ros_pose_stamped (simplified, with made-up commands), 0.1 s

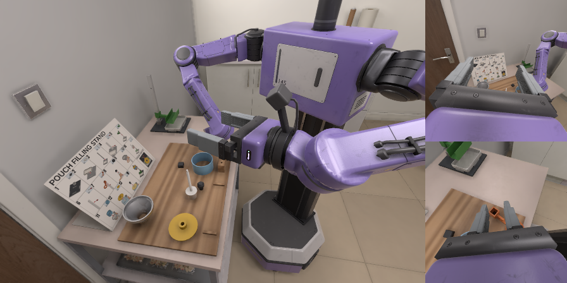R 284 -297 148, -30 -74 -61, -95 29 11, 34. L 546 80 488, 27 -96 -7, -96 -26 -14, 94. Base. Camera 733 351 710, -45 -65 -62, -79 61 -6
right_pose: {position: {x: 0.2838, y: -0.2974, z: 0.1476}, orientation: {x: 0.552, y: -0.707, z: 0.222, w: 0.383}}
right_gripper: {position: 0.0342}
left_pose: {position: {x: 0.5457, y: 0.0804, z: 0.4879}, orientation: {x: 0.551, y: -0.481, z: 0.571, w: 0.373}}
left_gripper: {position: 0.0940}
base: {forward: 0.0000, left: 0.0000, turn_left: 0.000}

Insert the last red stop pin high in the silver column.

right_pose: {position: {x: 0.2719, y: -0.2423, z: 0.1265}, orientation: {x: 0.497, y: -0.742, z: 0.233, w: 0.385}}
left_pose: {position: {x: 0.5454, y: 0.0802, z: 0.4880}, orientation: {x: 0.551, y: -0.481, z: 0.571, w: 0.373}}
